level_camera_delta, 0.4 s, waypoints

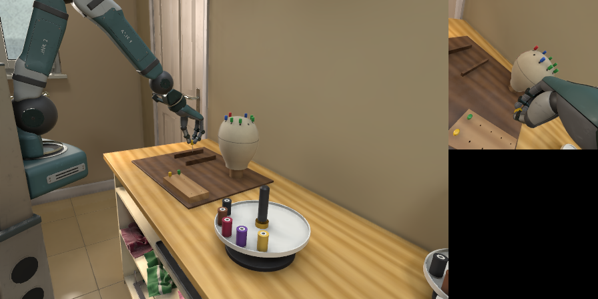R -107 312 1039, 0 100 0, 86 0 52, 3, tips 15 37 124, 24 55 125, 6 54 126. Camera 1308, 1 32 95, 100 -3 0

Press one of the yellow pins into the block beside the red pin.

R565365568500495500497t500509497i499496498m500494497
